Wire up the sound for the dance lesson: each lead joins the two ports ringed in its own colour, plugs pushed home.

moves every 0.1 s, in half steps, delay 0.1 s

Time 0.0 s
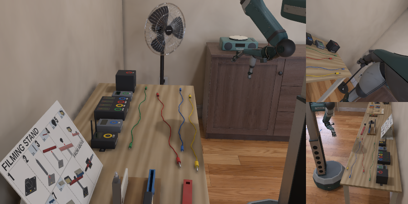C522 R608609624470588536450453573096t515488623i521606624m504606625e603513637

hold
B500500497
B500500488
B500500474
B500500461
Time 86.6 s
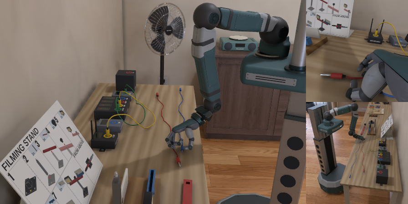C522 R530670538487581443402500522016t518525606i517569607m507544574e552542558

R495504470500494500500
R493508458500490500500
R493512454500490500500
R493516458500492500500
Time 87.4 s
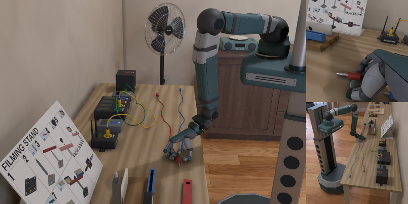C522 R528675525492581442401500513016t518525606i517569607m507544574e555546551

Rm499500500
hold
R500504500500500500500t500505501i500496501
hold
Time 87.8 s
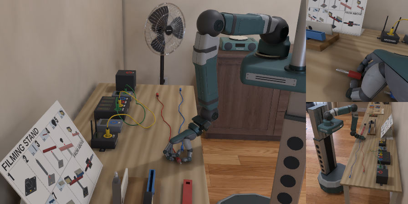C522 R528676525492581442401500513016t518525606i517569607m506544574e555547551

Ri500495500
R502504500i500495500
Ri500495500
Rt499502500i500495500
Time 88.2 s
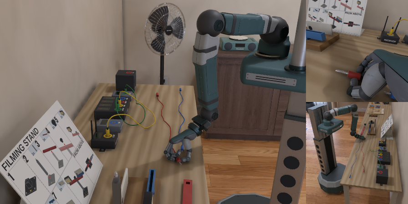C522 R528676525492581442401500513009t518530607i518564608m506544574e555547551

Rt500503500i501495500
Rt500503500i501495500
Rt499499500i500495500
Rt499500499i500499499
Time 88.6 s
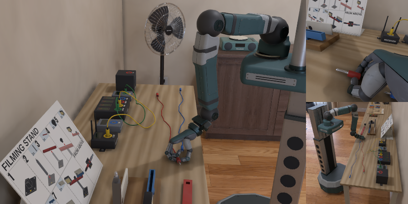C522 R528676525492581442401500513005t518532607i519559608m506544573e555547551

Rt499503498i500497498m500500499
Rt500506497i501496497m501500497
Ri501495498
Rt500506498i501494498m500500497
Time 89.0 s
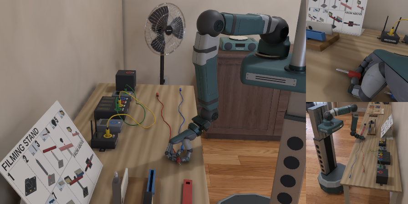C522 R528676525492581442401500513003t518533606i518558607m506544571e555547551

Rm500500497
Rm500500497
Rm500500497
R502500500t500506497i501492496m500500497
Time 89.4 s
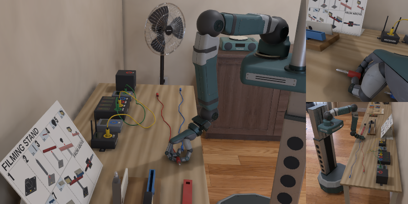C522 R528676525492581442401500513003t518533606i518558607m507544568e555547551

R502492500t501511495i502488494m500500497
R500478502t502513494i503487493m500500497
R498458508502500502500t501509495i502491495m500501498
R494442518504500504500t500505498i501495498m500501498
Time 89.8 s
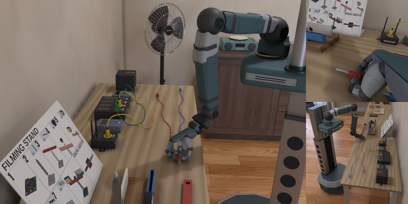C522 R528673525492581443401500513002t518533606i518557607m507544564e555545551

R489432538508500508500
R485426556514498512500i501494497
R479426572518500514500
R477430580520500516500t501506497i502492496
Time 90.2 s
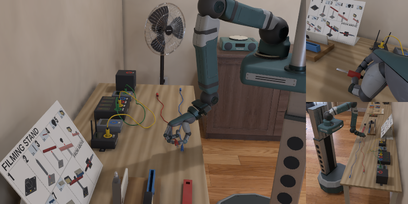C522 R526659534487585449401493512003t518533606i518558608m507545563e556532557

R474432585520502516500t501508496i502491495
R474434589522502514500t501510495i502490494
R474434589522504514500t501511494i502489493
R474436591522504514500t501512494i502488493
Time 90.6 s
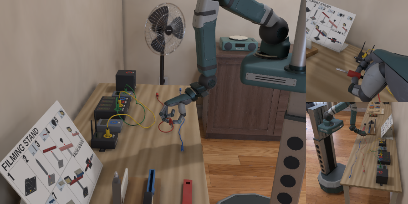C522 R520645552478590462403481512003t518534606i519558607m507545563e557518570

R474440593524504512500t501513493i501487492
R472446595526504510500t501514493i498486492
R472454599526506510500t503514493
R472462603526508510500
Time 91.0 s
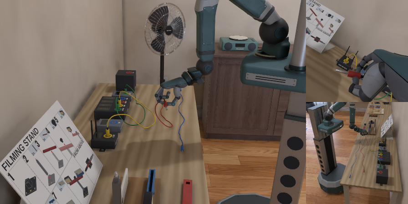C522 R515633572470593479405471510002t517534606i520557607m507545563e562506583

R472472607526508508500
R472480609528508505500
R472488611528508505500
R474494612528508503500
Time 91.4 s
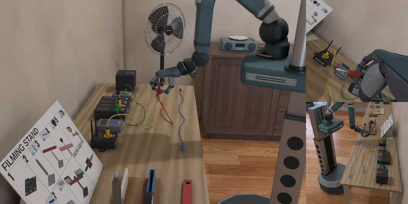C522 R509628594465593498407465509002t518534606i520557607m507545563e566501594

R472496613528508503500
R474498612528506501500
R474498612530506499500
R472496611530504499500
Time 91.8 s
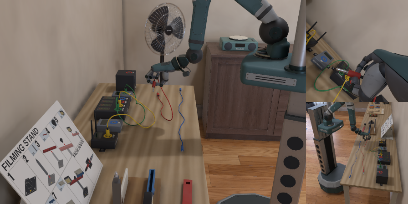C522 R503627617464591518408462506002t518534606i520557607m507545563e566502605

R472496611530504499500
R474496612528504497500
R474498612528504495500
R474496610530502495500
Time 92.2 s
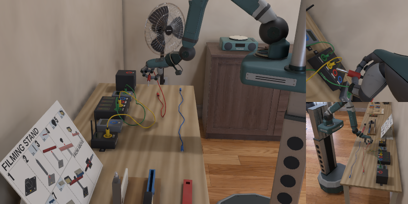C522 R498626640466586537407463501002t518534606i520557607m507545563e566505614

R474498610530502495500
R472498611528502493500
R472498611528502493500
R472496611530500493500
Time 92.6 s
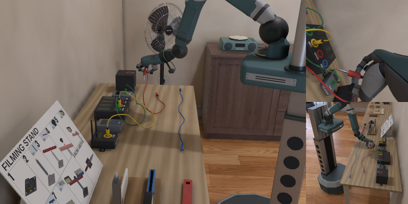C522 R492625663470579554405468495002t518534606i520557607m507545563e566509623

R474498610530500491500
R474498608528500489500
R474498610528500489500
R472498611528500489500
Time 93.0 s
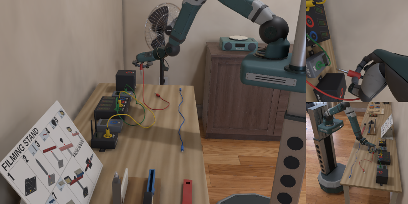C522 R487625686476568569403476489002t518534606i520557607m507545563e566516631

R472500609528498489500
R470500609528498489500
R466504607528498487500
R460508601528496487500
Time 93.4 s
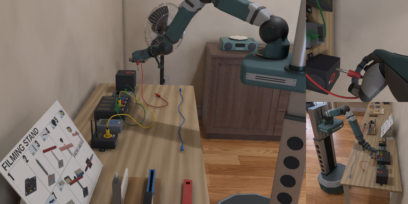C522 R481624709480555581402487485002t518534606i520557607m507545563e565526639

R454516587528494487500
R449522569524494490500
R453526547516494494500t503514492i501487493
R459524529508496496500
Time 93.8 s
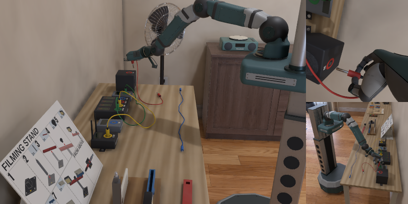C522 R472627727482541589402499480002t518534606i520557607m507545563e563543645

R474514510
R488506500
Rt501512494i501488493
Rt501508497i500492496
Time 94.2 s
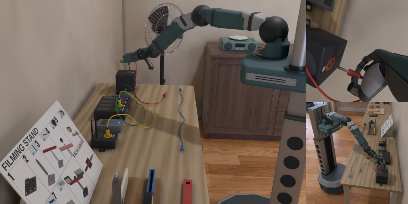C522 R468630730481540590402501479002t520534606i520557608m507545563e561553646

Rt501506498i500494497
hold
Rt500507497
hold
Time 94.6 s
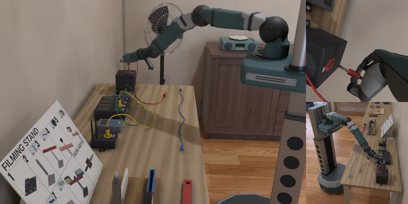C522 R468630730481540590402500479003t521533607i519557608m507545563e561553646

hold
R500498504502500502500
R500500510
R500506510504500500500
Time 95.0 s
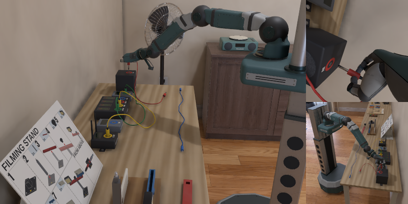C522 R468630730481539590402500479003t521533607i519557608m507545563e561553646

R500510506
R502510500
hold
hold
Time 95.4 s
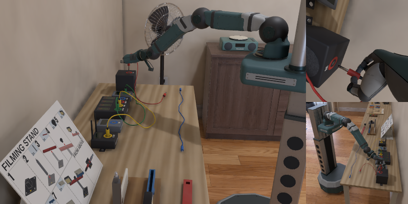C522 R468631731481538591402501479003t521533607i519557608m507545563e561556646

hold
R500504500500500506500
R504510498502502508500t499507497
R504514498
R502512500500500502500
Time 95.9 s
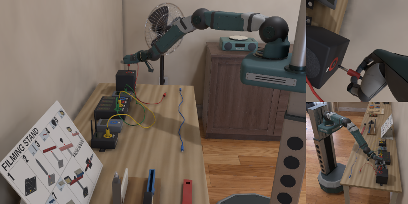C522 R468632731480537591402498480003t521533607i519557608m507545563e561557646

R500512500
R500512500
R498512498
R498512498
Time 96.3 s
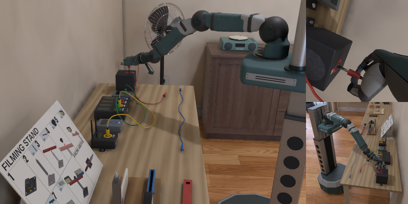C522 R469635731480536591402497480003t520533607i519558608m507545563e561559647

R498510498
R498504500
hold
hold
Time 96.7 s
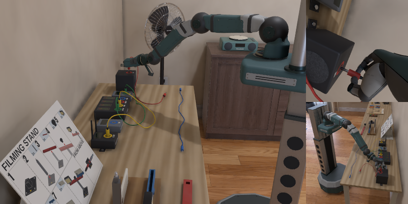C522 R468636731480537591402497480003t520533607i519558608m507545563e561561646

hold
R502500502t499508496i501492496
R502502502t500512494i502489493m500500501
R502506502500500502500i502488493
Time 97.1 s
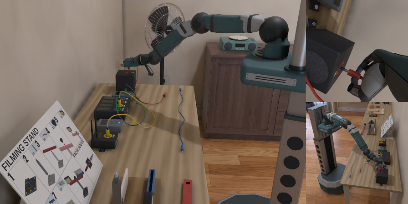C522 R468636731480536591402497480003t519533607i518557608m507545563e561561646

R500510500t500513494
R500514500500500504500
R500518500498502504500t501514493i503487492m500500499
R502522500498502504500t502516491i504484490
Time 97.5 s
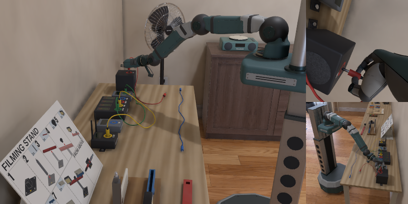C522 R468638731480536591402495480002t518534606i518557608m506545563e561563647

R502524500500502504500t502519490i504482489
R502526498500500506500t503521488i505480487
R502532498498502504500t503523486i505478485
R502538498498502504500t505524484i506476482
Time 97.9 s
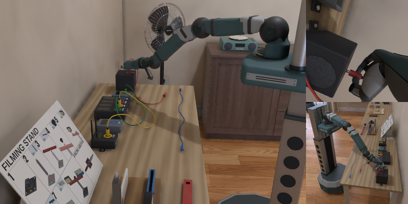C522 R468640731479535591402490481001t517535606i518557607m507545562e562567646

R502540500498502504500
R502530500t505524485
Ri505477484
hold
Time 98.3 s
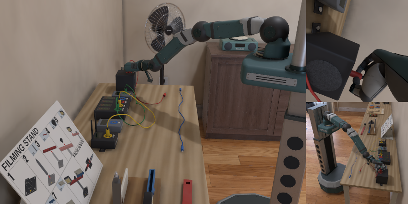C522 R468643731478535591403487482001t516535605i519557607m507545562e562571646

hold
R502516500
R502508500t504519489i504481488
R502504502t501507497i501493497
R502502502t500499500i500501500
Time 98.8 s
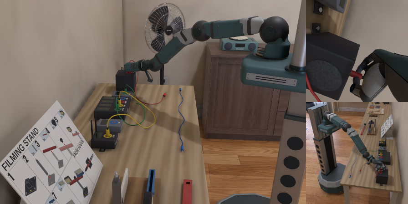C522 R468643731478536591402487482001t516535605i519557608m507545562e562570646

R500500502t500497501i500502500
R500498500t500495501i500504499
R504492488500498500500t500491501i499508499m500499505
R510484474t501492501i499508499m500499506
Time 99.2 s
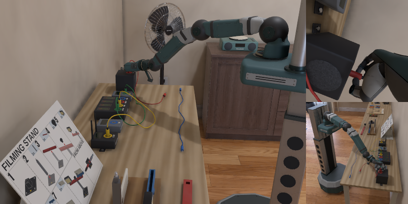C522 R468643731479536591402488482006t515532606i518561608m507545562e562569646

R519468460500498500500t501498499i499504500m500501507
R533456451498498500500t502501499m500500506
R557454445492500496500m500500505
R581464444484504494500t501499500i500502500m500499504
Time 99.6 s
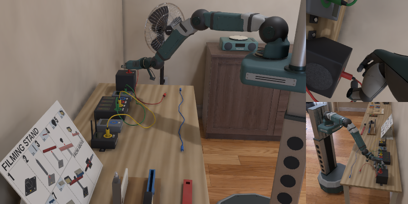C522 R472637723477536590403488480015t517526606i517567607m507544570e561554645

R597486450476508492500t500498500
R605508456470510491500
R605528460468512489500
R601540462468514489500
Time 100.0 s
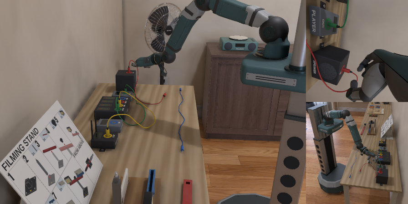C522 R490634712482550585402490486016t517525606i517569607m507543574e565533644

R595556464468514489500
R587568468470516489500
R576578475472516489500
R564580479474514490500
